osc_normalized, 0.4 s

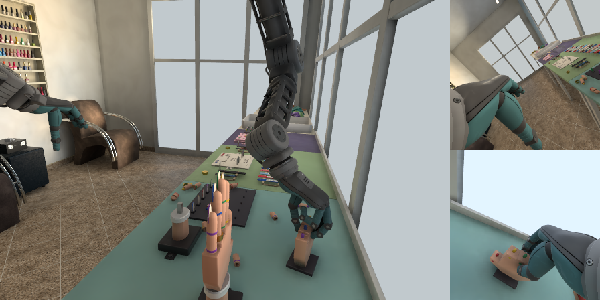R -235 -208 91, 0 0 -100, -94 -34 0, 19, tips 15 29 124, 24 63 126, 6 63 125, -10 41 60. L 331 132 247, 21 -26 -94, -59 74 -34, 96, tips 15 12 123, 21 -106 124, 4 -106 125, -13 -107 122. Camera -503 283 425, 72 -63 -28, -66 -75 2

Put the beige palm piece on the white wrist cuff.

[0.015, 0.013, 0.162, 0.000, 0.001, 0.014, 0.91, 0.007, 0.062, -0.029, -0.007, -0.036, -0.017, 0.003, -0.032, -0.015, 0.000, 0.005, -0.010, 0.000, 0.000, 0.000, 0.000, 0.000, 0.000, -1.00, 0.000, 0.000, 0.000, 0.000, 0.000, 0.000, 0.000, 0.000, 0.000, 0.000, 0.000, 0.000]
